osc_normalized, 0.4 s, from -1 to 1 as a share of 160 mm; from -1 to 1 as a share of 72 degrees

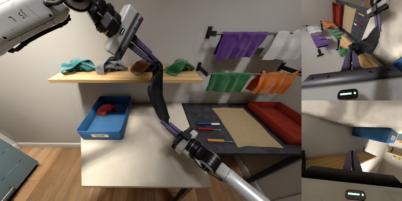R 525 -72 144, 78 63 0, -63 78 -2, 4. L 561 -11 460, 39 -66 -65, -33 55 -76, 5. Base. Head 0 38. Camera 157 0 577, 79 0 -61, 0 -100 0

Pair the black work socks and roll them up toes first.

[0.000, 0.000, 0.000, 0.000, 0.000, 0.000, 0.94, -0.184, -0.217, 0.013, -0.001, -0.003, 0.038, 0.97, 0.000, 0.000, 0.000, 0.000, 0.000]
